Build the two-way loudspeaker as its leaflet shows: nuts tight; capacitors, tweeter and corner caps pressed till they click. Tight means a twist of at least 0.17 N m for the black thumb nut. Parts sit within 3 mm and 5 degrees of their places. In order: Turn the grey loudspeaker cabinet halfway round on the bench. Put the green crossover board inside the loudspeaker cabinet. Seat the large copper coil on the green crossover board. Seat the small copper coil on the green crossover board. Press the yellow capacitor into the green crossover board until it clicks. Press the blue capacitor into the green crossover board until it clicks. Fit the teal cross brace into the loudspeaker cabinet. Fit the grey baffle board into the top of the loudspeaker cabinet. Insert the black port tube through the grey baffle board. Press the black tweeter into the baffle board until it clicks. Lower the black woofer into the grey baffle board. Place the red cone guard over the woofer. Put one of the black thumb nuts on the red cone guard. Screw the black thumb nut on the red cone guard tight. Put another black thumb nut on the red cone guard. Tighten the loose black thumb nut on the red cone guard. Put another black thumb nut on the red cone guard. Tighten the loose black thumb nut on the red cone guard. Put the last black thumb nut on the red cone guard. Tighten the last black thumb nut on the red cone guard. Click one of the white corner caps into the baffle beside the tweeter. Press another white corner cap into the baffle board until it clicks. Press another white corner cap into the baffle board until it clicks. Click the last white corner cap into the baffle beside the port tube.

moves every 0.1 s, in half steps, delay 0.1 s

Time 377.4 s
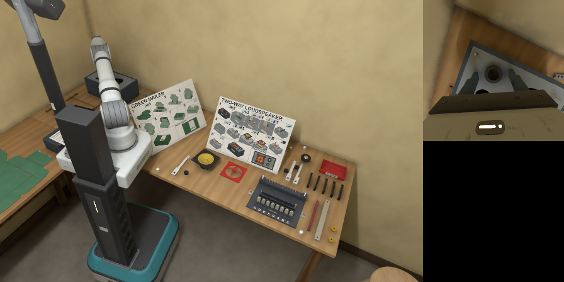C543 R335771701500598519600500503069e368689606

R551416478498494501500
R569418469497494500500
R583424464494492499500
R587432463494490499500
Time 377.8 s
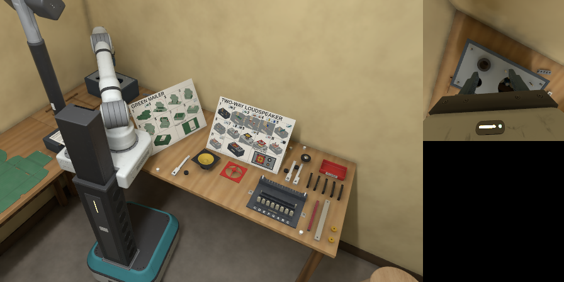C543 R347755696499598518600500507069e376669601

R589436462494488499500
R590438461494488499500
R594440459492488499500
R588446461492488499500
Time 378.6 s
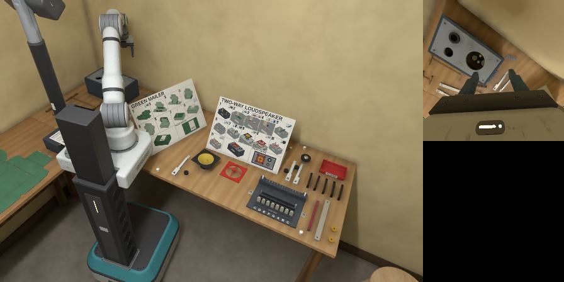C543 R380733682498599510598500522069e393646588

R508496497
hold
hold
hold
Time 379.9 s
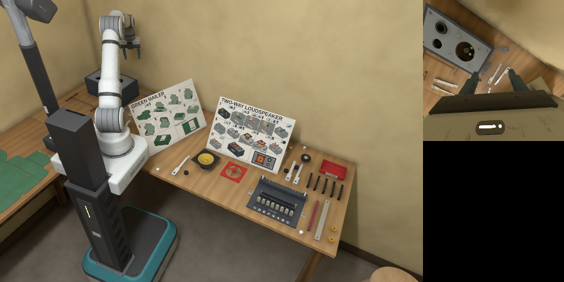C543 R393732670499600509599500513069e397646574

B449501395
R502500499 B446501385
R502500499 B445502375
B446502371
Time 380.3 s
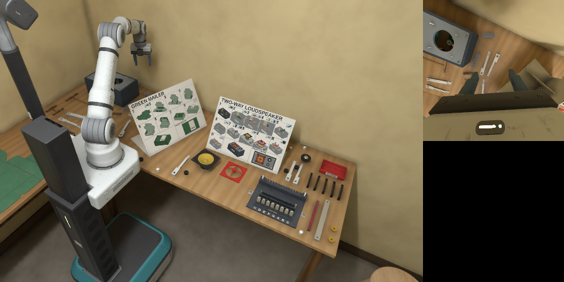C543 R414732650501600509600500496069e401646554

R503500500 B448502368
B451502371
B455502377
B461500388
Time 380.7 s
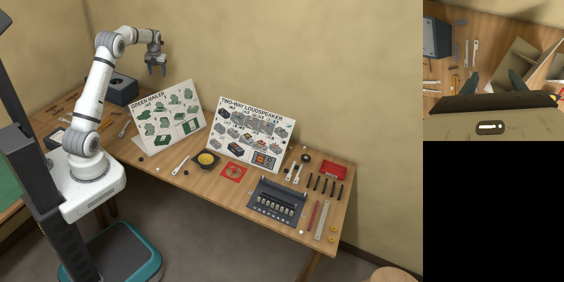C543 R438731623503600509597500474069e404646533

B467500400
R497500502 B475500412
B484499427
R501502502 B492499448
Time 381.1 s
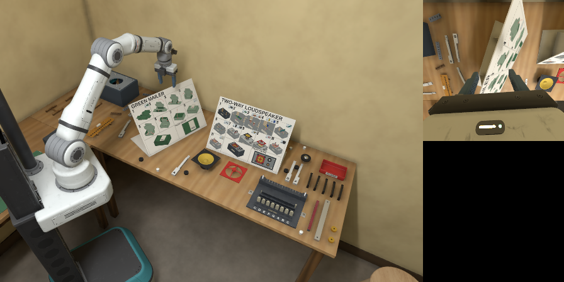C543 R454731601504600508591499459069e407646519

B499499466
R495500506 B505498477
B510498482
R501502502 B515498484
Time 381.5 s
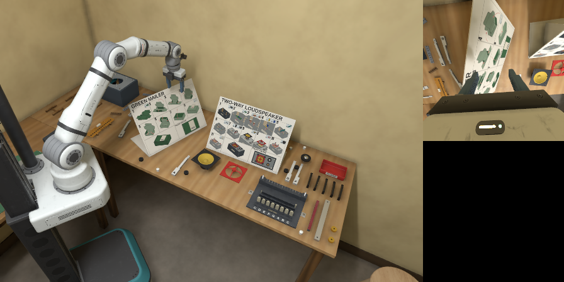C543 R464731595505600508588500452069e412646517

B520497485
B525497486
B530497487
B534497488
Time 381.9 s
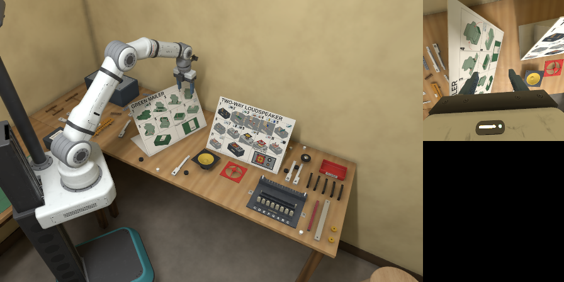C543 R480732593505600508585500447069e425646518

B538496487
R500500500 B541496485
B545496483
B547496481
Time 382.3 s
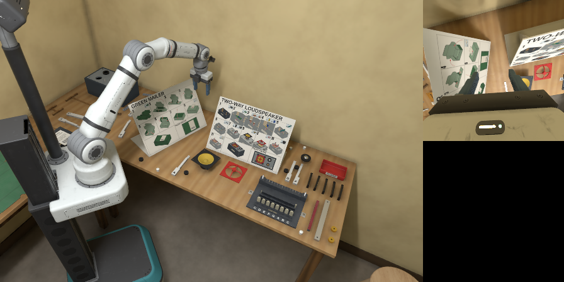C543 R503732592506600507581500442069e443646522

B550495480
B551495479
R502500499 B552495478
B552494478
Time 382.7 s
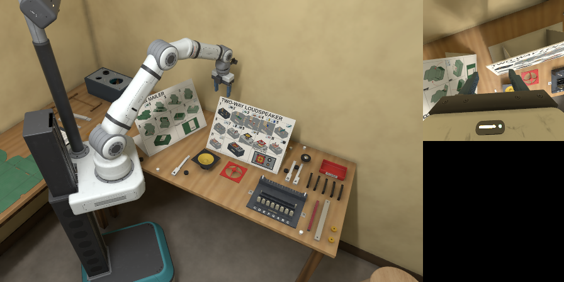C543 R531732590506600507577500436069e467646524

B552493478
B551493478
B550492478
B549492480
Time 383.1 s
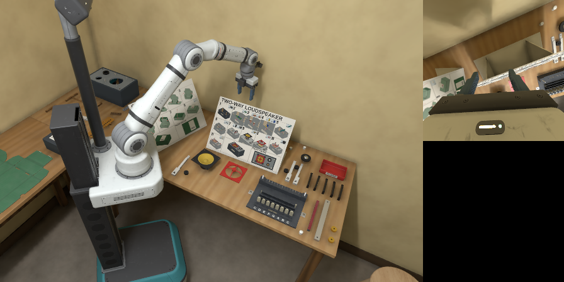C543 R561732585507600506571500429069e491646525

B547491482
R498500501 B544491484
B540490486
R498500501 B536489490
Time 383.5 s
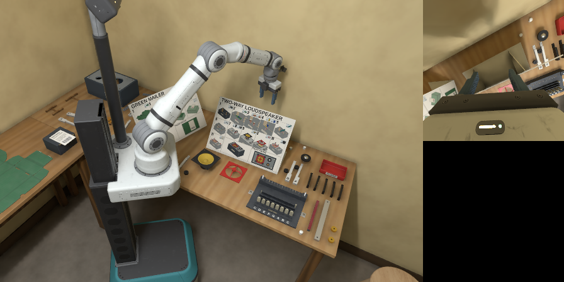C543 R588732578507600506565500424069e513646524

B533489492
B528488495
B524487498
B519487503
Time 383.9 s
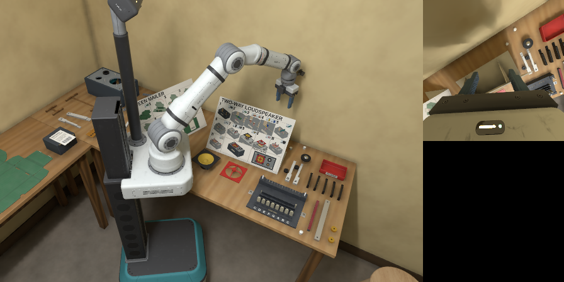C543 R606732571507600505560500420069e527646522

B514486507
B508486509
hold
hold
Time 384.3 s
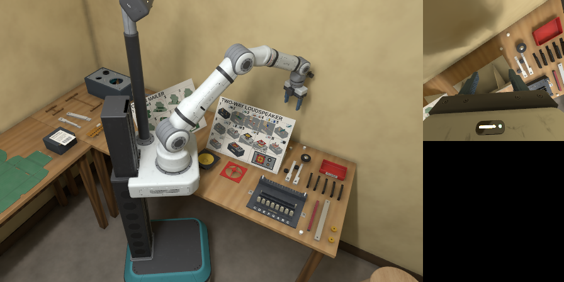C543 R613732570508600505559500419069e532646522

hold
hold
hold
hold
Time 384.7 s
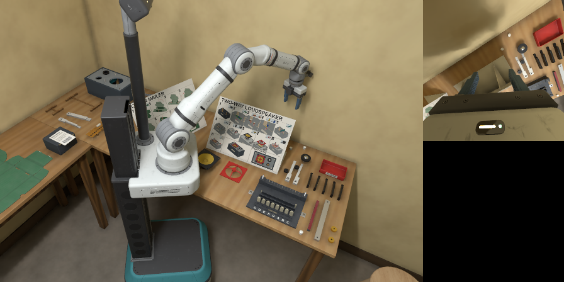C543 R612732572508600505560500420069e532646523

hold
R505506496 B500500500
R513516491500498500500
R529536479498494501500
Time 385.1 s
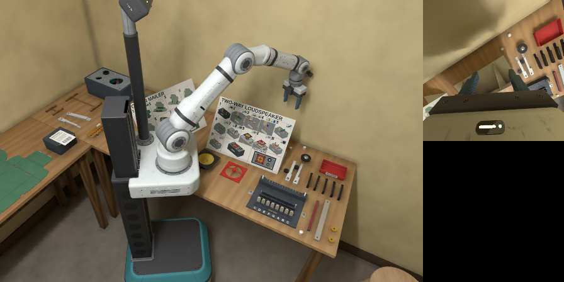C543 R613732571508600505560499420069e533647523

R539550472498492504500
R549564462498490504500
R558576457498490504500
R560584453495488504500
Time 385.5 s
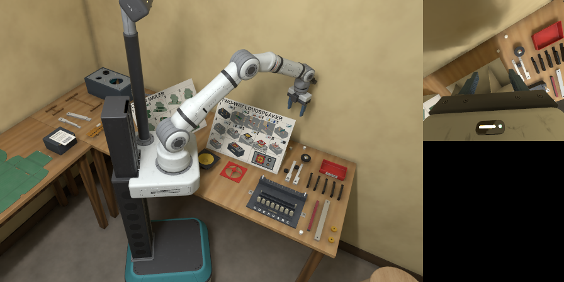C543 R621744565505600504565500424069e542657522

R557586456494488505500
R552586457494490505500
R550588453496490505500
R546588451497490502500
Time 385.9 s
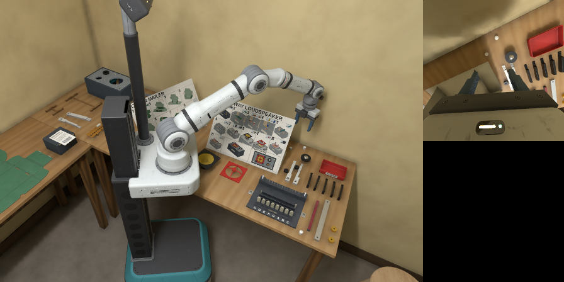C543 R633761556501600500571500429069e553674521

R541588448498492501500
R533578454500494500500
R525566457500496500500
R516546471
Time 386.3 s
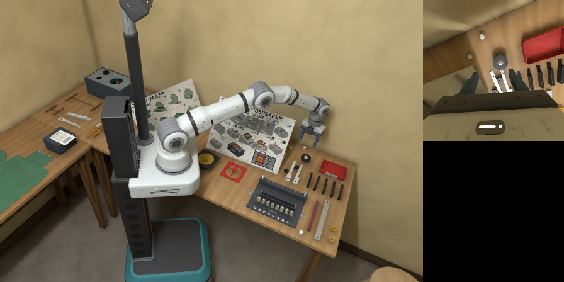C543 R641779546499600500575500433069e560688517

R510528483500498497500
R505510494
R500502497
hold
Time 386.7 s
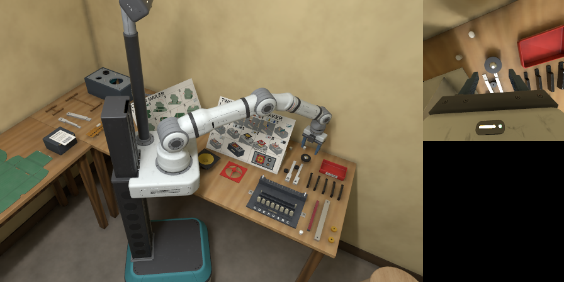C543 R643784542500600500575500434069e561691516

hold
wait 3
R498510501
R498524501
R498542501
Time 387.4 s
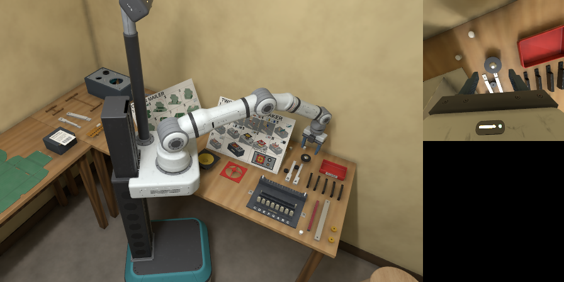C543 R643785543500600500575499434069e561692516

R498552501501500502500
R498552501
R500542500
R500532500
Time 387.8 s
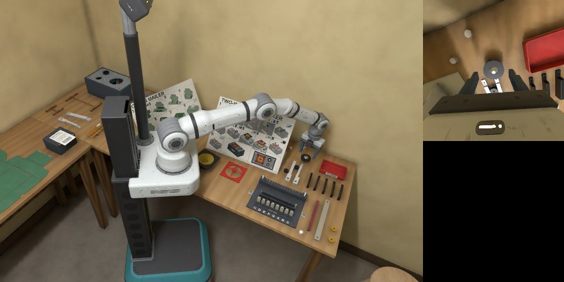C543 R643795543499600500575500434069e563699516

R500524500
R499514498
R500504500
hold
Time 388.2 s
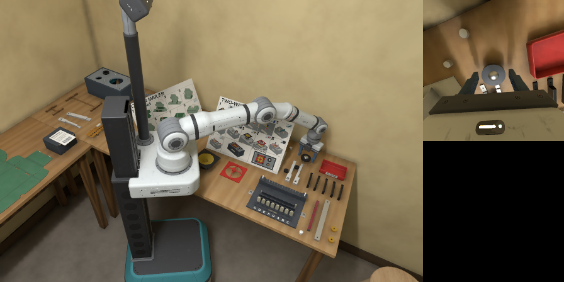C543 R643800543500600500575500434069e563702516

hold
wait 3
R499500498500500500460
R499500498500500500460
R500500500500500500460
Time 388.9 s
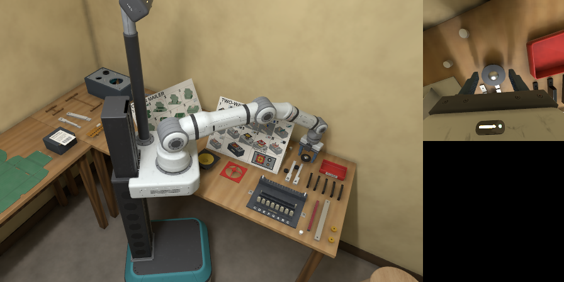C543 R643800543500600500575500434062e563702516

R500498500500500500460
R498498501500500500490
R500498500500500500490
R500494500500500500490
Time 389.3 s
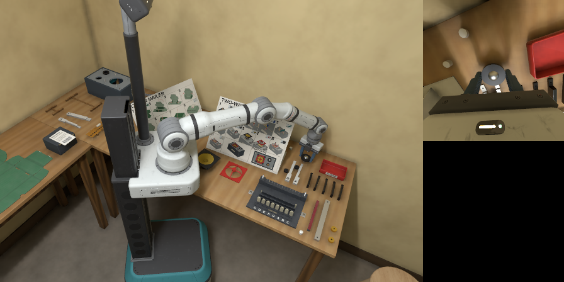C543 R643800543500600500575500434053e563702516

R500486500
R500470500
R500452500
R500432500
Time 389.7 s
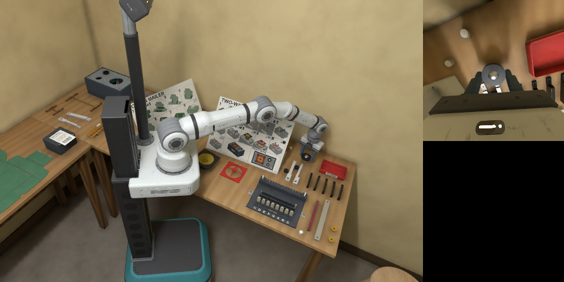C543 R643796543500600500575500434053e562698516

R498412501
R494398509
R488394521500502500500
R479400535498504501500
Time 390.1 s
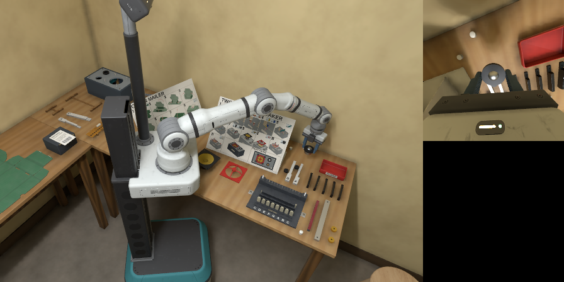C543 R642778544500600500575500434053e559685516

R473406547498506501500
R466412555500506500500
R461414558500508500500
R454416556500510500500
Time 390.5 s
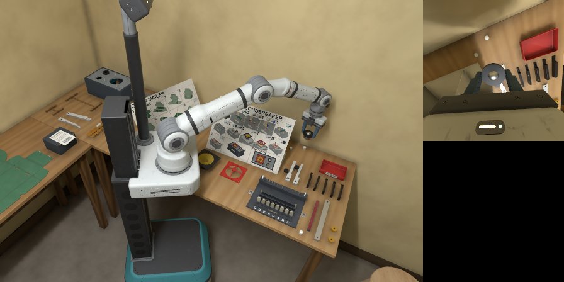C543 R636759554500600500573500431053e553673521

R449420555500512500500
R441424551500516500500
R432428545500522500500
R425432540500524500500
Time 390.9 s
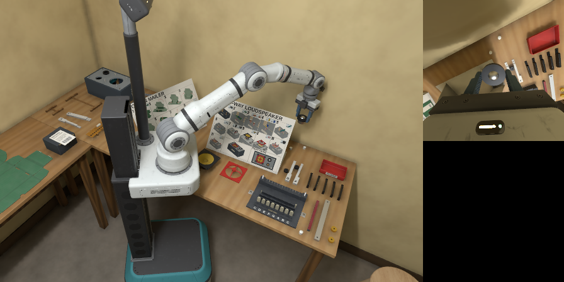C543 R625743565500600500565500424053e543660524

R423432537500526500500
R428438533498526501500
R436446527500524503500
R451460521501518502500
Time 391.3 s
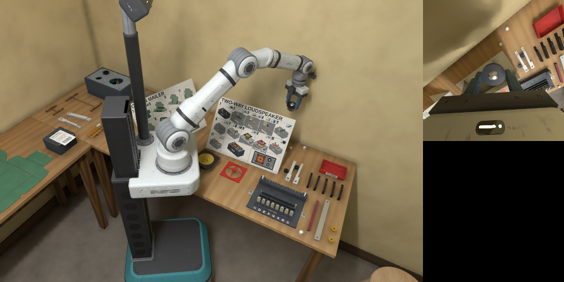C543 R610730572500600499550499413053e532647525

R468472514500512500500
R483486507500506500500
R492494503
hold
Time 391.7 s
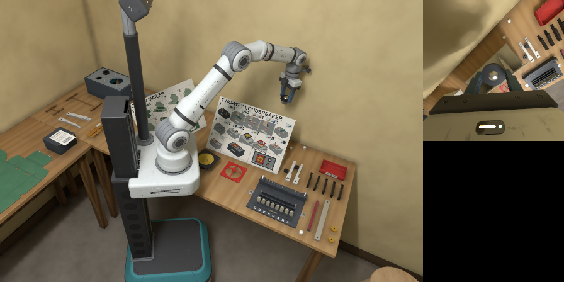C543 R604725575500600500543500410053e529644525

hold
hold
hold
R502500499
hold
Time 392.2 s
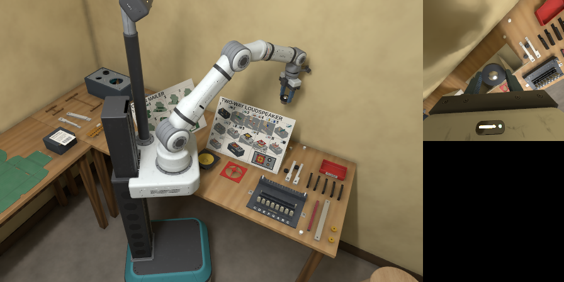C543 R604725575500600500543500410053e529644525

R500500500
hold
hold
B498500501
B492500503
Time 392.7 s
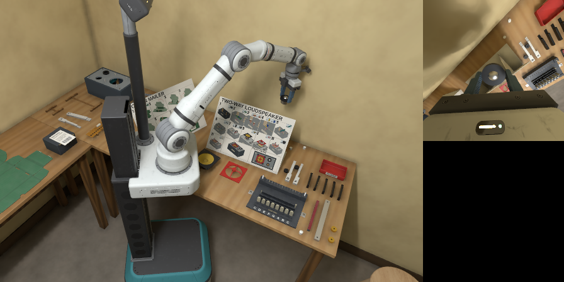C543 R604725575500600500543500410053e528644525

B484500508
B475500514
B467500519
B459500524
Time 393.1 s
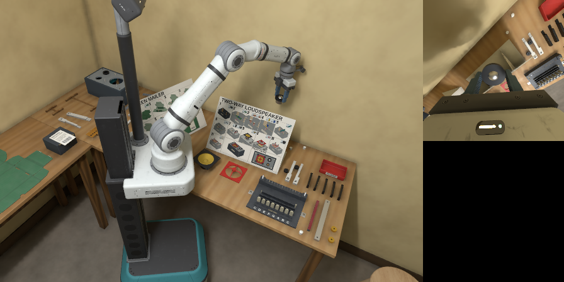C543 R593725576500600500545500411053e518644525

R496498501 B452500529
B447500533
B443501536
R500498500 B440500542
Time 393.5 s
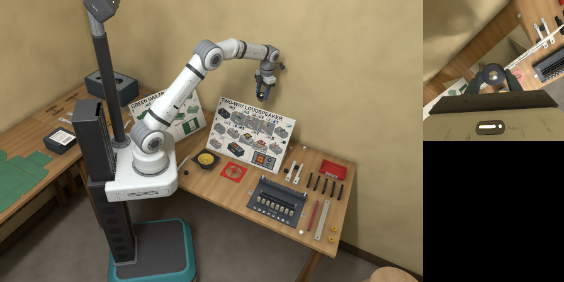C543 R566725579500600500549500413053e495644525

R498498501 B438500547
B438499549
B439499550
B442498552
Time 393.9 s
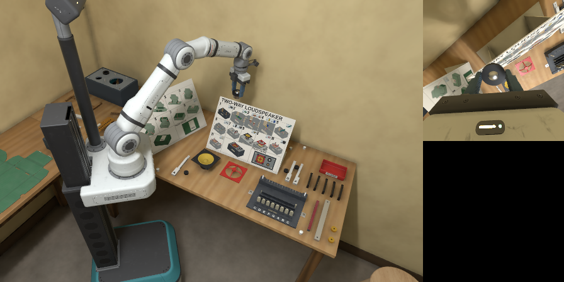C543 R534725583500600500555500417053e467644523

B446498551
B452498549
B458498545
B465498541
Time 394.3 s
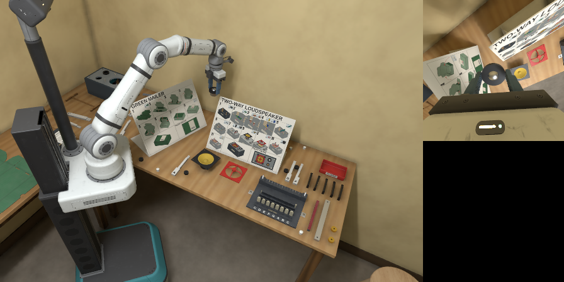C543 R506725587500600500561500421053e444644522

B472498536
R502500499 B481498530
B491498523
B498498520
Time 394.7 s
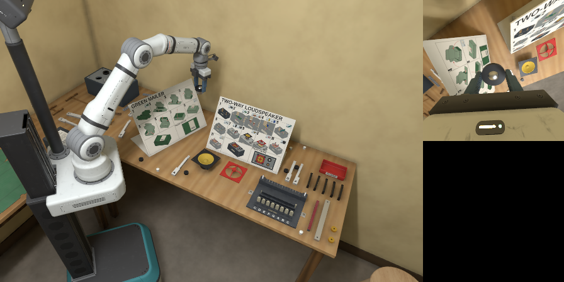C543 R492725590500600500565500424053e433644523

B500498524
B500498535
B500499548
B499500562
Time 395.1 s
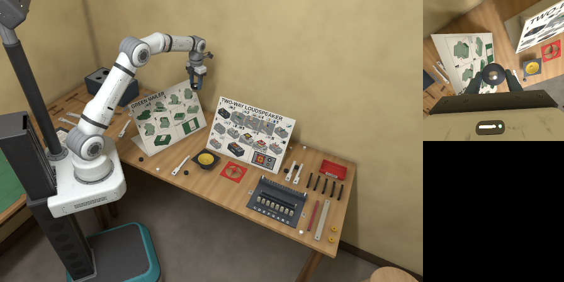C543 R485725597500600500569500428053e429644526

R498500501 B499500576
R496498501 B500502588
R497498502 B501504597
B502505603
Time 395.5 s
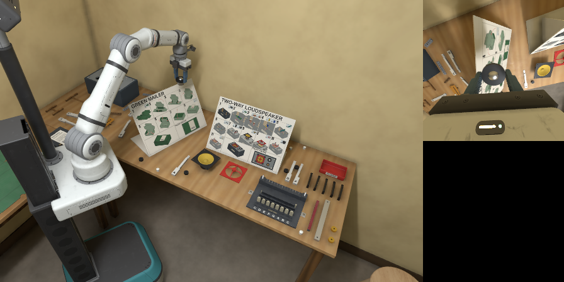C543 R460725613500600500581500441053e418644534

B502507606
B503510603
B503513593
B502515584
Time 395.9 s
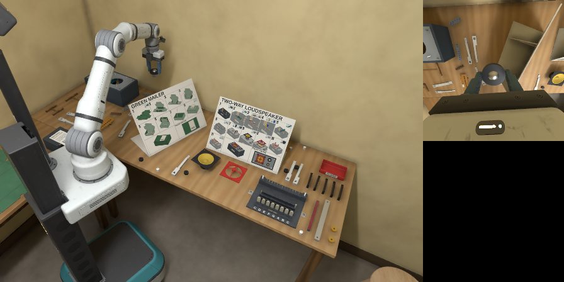C543 R421725629500600499593500463053e400644541

B502517575
B503520559
B501522543
R504500499 B499522530
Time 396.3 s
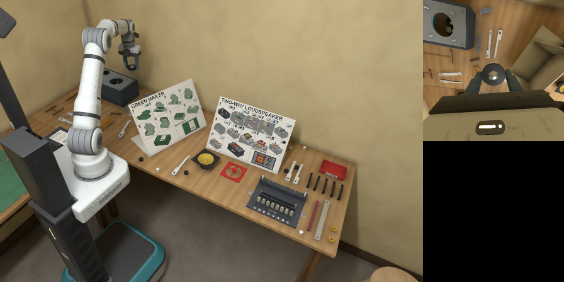C543 R392726636500600499598500480053e388644545

R505496496 B498524514
hold
hold
hold
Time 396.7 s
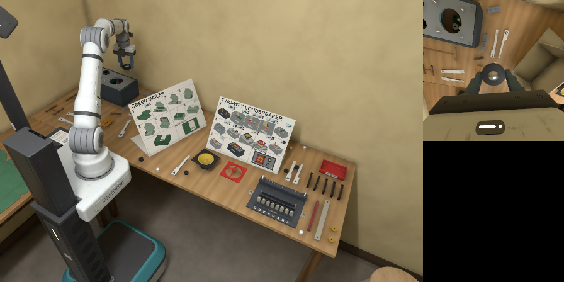C543 R390725636500600499598500483053e386644546

hold
hold
hold
R502498499
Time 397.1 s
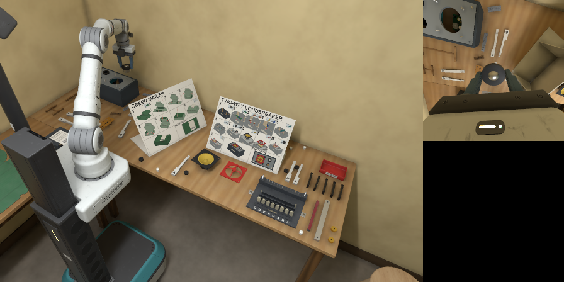C543 R389725635500600500599500483053e386644545

hold
hold
hold
B500500502
B500500512
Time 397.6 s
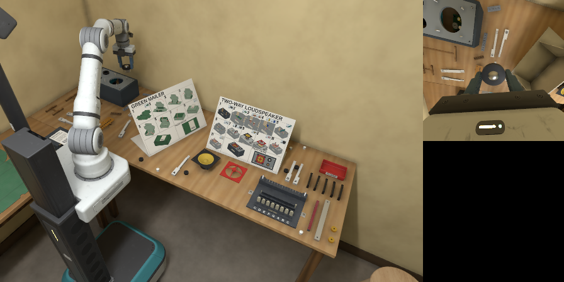C543 R389725635500600500599500483053e386644545

B500500529
R497498500 B499500542
B499501543
B500502531
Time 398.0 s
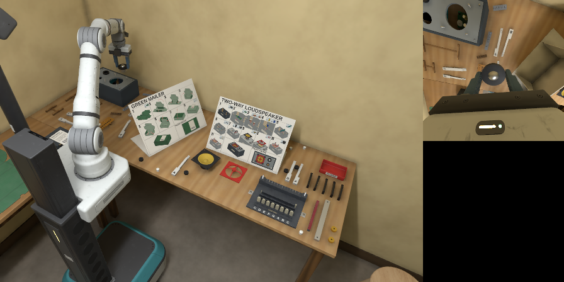C543 R380725635500600500599500488053e381644545

B505503519
B512504509
R503500500 B520504504
B528503497
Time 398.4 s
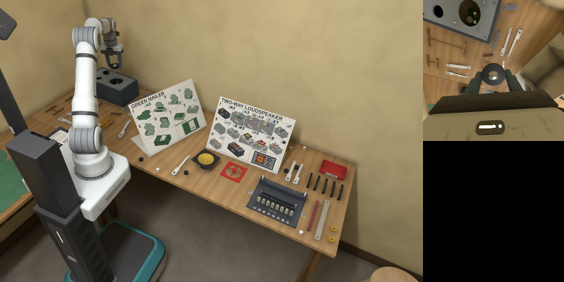C543 R372725638500600500600500494053e379644549

B535503492
B540503489
B543502489
B544502489
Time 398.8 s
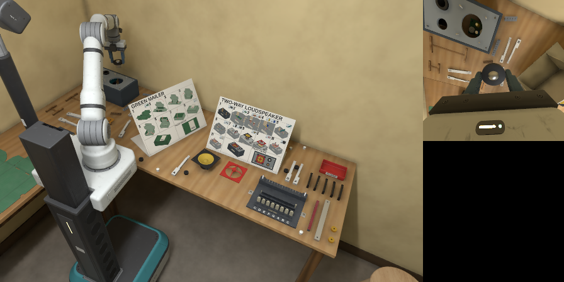C543 R376725652500600500600500494053e385644564

B544502489
B542501489
B539501489
B533501489
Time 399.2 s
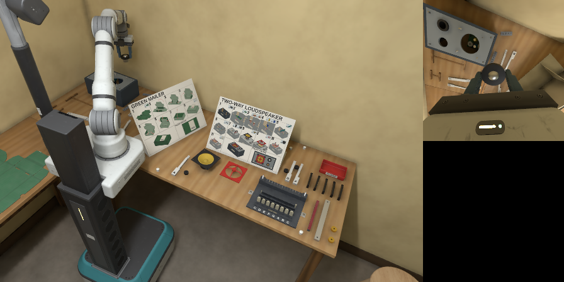C543 R383725668500600500600500495053e391644580

B526501488
B518500488
hold
hold
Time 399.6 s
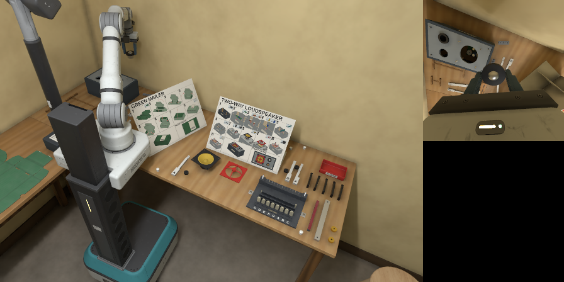C543 R388725677500600499600500494053e395644587

hold
hold
hold
hold
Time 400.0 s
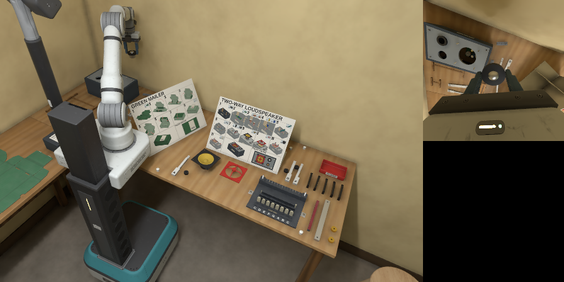C543 R389725677500600500600500493053e395644587

hold
R493502500500502500500 B500500500
R482510503500506500500
R462520506500512500500
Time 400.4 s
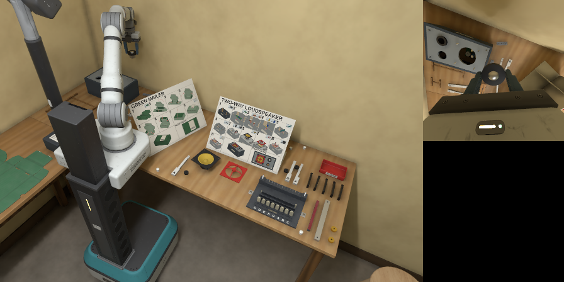C543 R388725677500600500600500492053e395645588

R444528509500518500500
R427538512500524500500
R418546513500528500500
R412550515500530500500
